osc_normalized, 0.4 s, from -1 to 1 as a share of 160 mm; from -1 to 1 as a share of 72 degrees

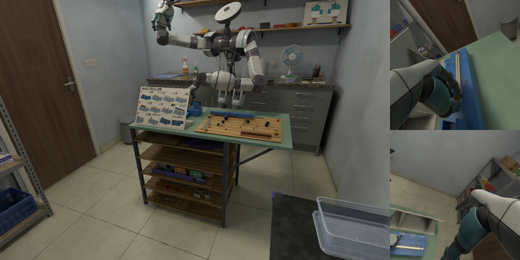R 649 -220 1495, 0 0 -100, 100 0 0, 119, tips 21 -14 152, 30 130 154, 6 130 155. L 627 -13 917, -1 1 -100, -57 82 1, 16, tips 22 -40 153, 34 -77 154, 8 -76 154. Base. Camera 1834 1044 1395, -70 -58 -41, -63 78 -4

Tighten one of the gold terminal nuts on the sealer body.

[0.000, 0.000, 0.000, 0.000, 0.000, 0.000, -1.00, 0.000, 0.000, 0.000, 0.000, 0.000, 0.000, 0.000, 0.000, 0.000, -0.006, 0.001, -0.011, 0.001, -0.006, 0.512, 0.72, 0.002, 0.006, -0.002, 0.000, 0.000, 0.000, 0.000, 0.000, 0.000, 0.000, 0.000, 0.000]
